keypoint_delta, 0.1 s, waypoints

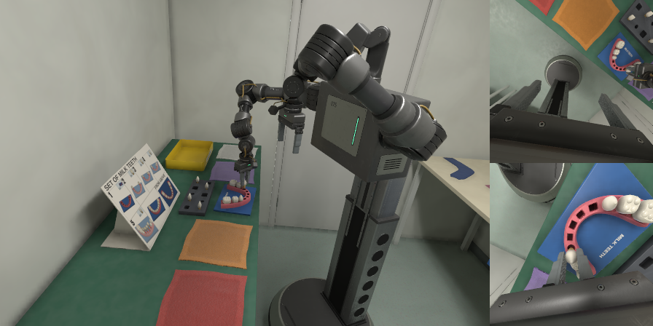R 38 710 1280, 0 100 0, -75 0 -66, 20. L 177 375 978, 0 100 0, -33 0 94, 110. Base. Camera 1588, 2 43 90, 100 -6 0

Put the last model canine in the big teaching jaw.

R500504499486500488515501515 L500500500
